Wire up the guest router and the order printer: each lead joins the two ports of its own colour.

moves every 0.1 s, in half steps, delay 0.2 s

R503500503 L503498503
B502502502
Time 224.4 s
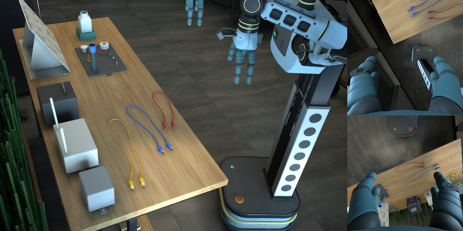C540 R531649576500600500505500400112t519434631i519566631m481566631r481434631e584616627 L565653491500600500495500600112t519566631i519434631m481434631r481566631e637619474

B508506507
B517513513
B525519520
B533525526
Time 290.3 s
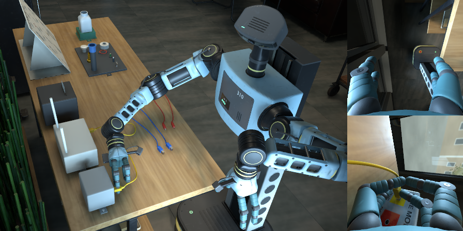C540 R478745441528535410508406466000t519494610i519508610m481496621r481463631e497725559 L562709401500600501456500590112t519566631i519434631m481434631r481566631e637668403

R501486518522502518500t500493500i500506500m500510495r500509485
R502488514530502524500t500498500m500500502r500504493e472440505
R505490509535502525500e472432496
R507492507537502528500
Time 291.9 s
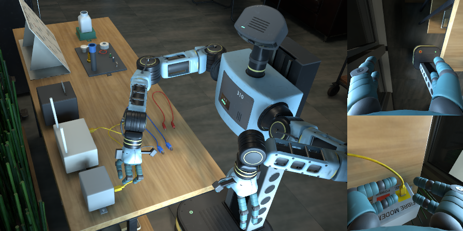C540 R481746444490590457541465416027t519478609i519522609m481522609r481479609e492695544 L562709401500600500456500590112t519566631i519434631m481434631r481566631e637667403

R500520503532502525500
R498522504525502521500
R497526506518502513500
R497522506511502509500
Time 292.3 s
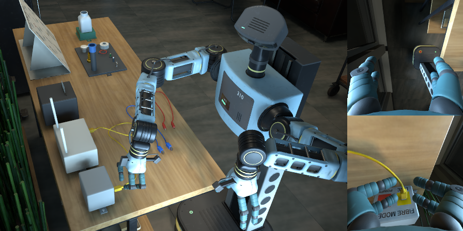C540 R481750443475594477544490411027t519478609i519522609m481521609r481479609e497691533 L562709401500600501456500590112t519566631i519434631m481434631r481566631e637668403

R498514504
R501506504501500501500
hold
hold
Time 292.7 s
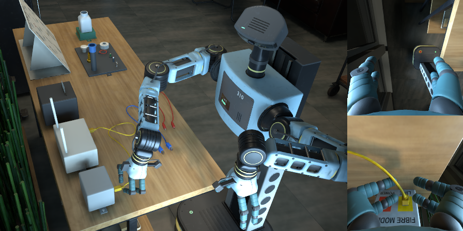C540 R480754444469594485544500410027t519478609i519522609m481522609r481479609e500692529 L562709401500600500456500590112t519566631i519434631m481434631r481566631e637668403

hold
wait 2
Rt500505500i500495500m500495500r500504500
hold
Rt500505500i500495500m500495500r500504501
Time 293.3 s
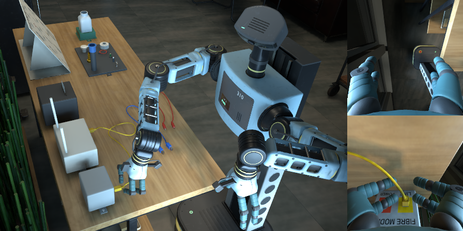C540 R480754444469594485544500410027t519478609i519522609m481521609r481479609e499692529 L562709401500600501456500590112t519566631i519434631m481434631r481566631e637668403

Rt500505500i500495500m500495500r500504501
Rt500505500i500495500m500495500r500505500
Rt500505500i500495500m500495500r500505500
Rt500505500i500495500m500495500r500505500
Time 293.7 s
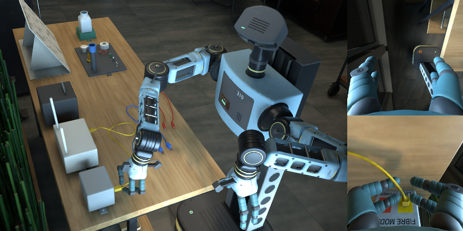C540 R480754444469594485544500410015t519485609i519516609m481515609r481483609e499692529 L562709401500600501456500590112t519566631i519434631m481434631r481566631e637668403

Rt500505500i500495500m500495500r500505500
Rt500505500i500495500m500495500r500505500
Rt500505500i500495500m500495500r500505500
Rt500505500i500495500m500501500r500499500
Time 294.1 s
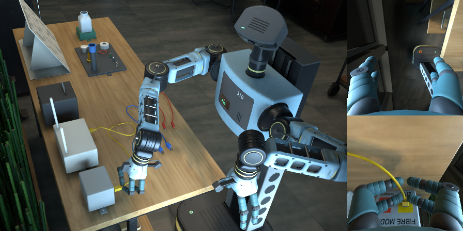C540 R480754444469594485544500410003t519491609i519510609m481510609r481489609e499692529 L562709401500600501456500590112t519566631i519434631m481434631r481566631e637668403

Rt500505500i500495500r500499499
Rt500505500i500495500m500501499
Rt500505499i500494499
R501500501t500503498i500495498
R501502501t500505495i500492493m500494496r500506497
R499502501t500508492i500487489m500489493r500511493
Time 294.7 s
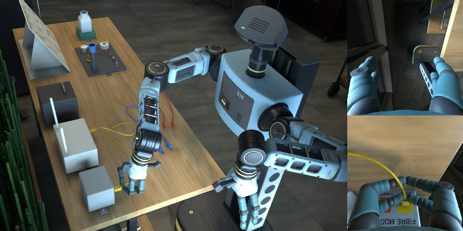C540 R480754444469594485544500410000t519496612i519507612m481510609r481489609e499692529 L562709401500600501456500590112t519566631i519434631m481434631r481566631e637668403

R494502500t500511490i500484485m500486490r500514490
R493502498t500509492i500486488m500489492r500511492
R489502497t500507495i500489491m500492495r500507495
R485502495t500505496i500492494m500495497r500504497
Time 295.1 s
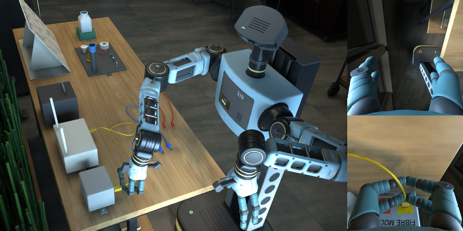C540 R480754444469594485544500410000t519496610i519506611m481508608r481492608e500692528 L562709401500600500456500590112t519566631i519434631m481434631r481566631e637668403

R482502495t500504497i500494495m500497498r500503498
R479502495r500503499
R478502494
R478502494m500497499
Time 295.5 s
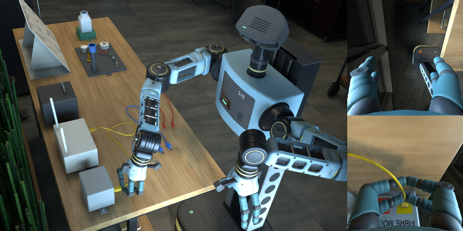C540 R480755443469594485544500410000t519496610i519507611m481508608r481491607e500693527 L562709401500600500456500590112t519566631i519434631m481434631r481566631e637668403

hold
hold
hold
hold
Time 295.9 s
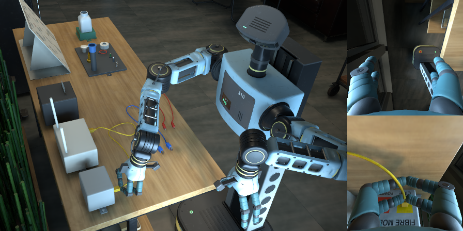C540 R479755443468594485544500410000t519496610i519507611m481508607r481491607e501693527 L562709401500600500456500590112t519566631i519434631m481434631r481566631e637668403

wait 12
R492500500t500501499i500496497m500499501r500501501 Lt500495500i500505500m500505500r500495500
R498498504t500489504i500508503m500510506r500491506
R500498503t500478508i500522507m500522510r500479510 Lt500495500i500505500m500505500r500495500
R500494503t500474507i500527507m500526510r500475510 Lt500495500i500505500m500505500r500495500
R500474503t500478504m500521506r500475508 Lt500495500i500505500m500505500r500495500
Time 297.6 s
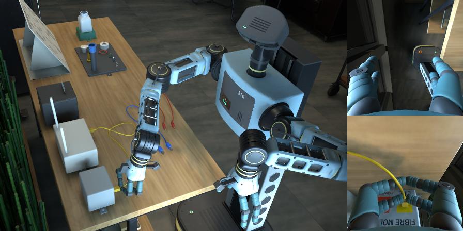C540 R479754443468594484544500410000t519494611i519508611m481509608r481490608e500693527 L562709401500600500456500590109t519562631i519437631m481437631r481563631e637668403

R504446507r500487503 Lt500496500i500505500m500505500r500496500
R505418520r500495501 Lt500496500i500504500m500504500r500496500
R503404535501500499500m500502500e484448529 Lt500496500i500504500m500504500r500496500
R502408564503500494500 Lt500496500i500504500m500504500r500496500
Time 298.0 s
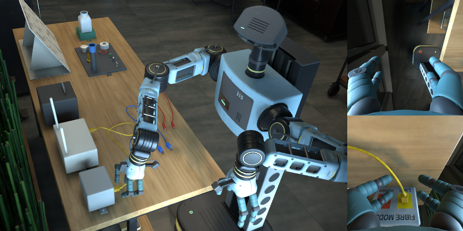C540 R478751443469594485544500410050t519467618i519533618m481533618r481465618e500691528 L561709401500600501456500590097t519556631i519443631m481443631r481557631e637668403

R501420592504500493500i500501500 Lt500496500i500504500m500504500r500496500
R502440616505500490500 Lt500496500i500504500m500504500r500496500
R504454630505500490500 Lt500496500i500504500m500504500r500496500
R504464636506500489500 Lt500496500i500504500m500504500r500496500
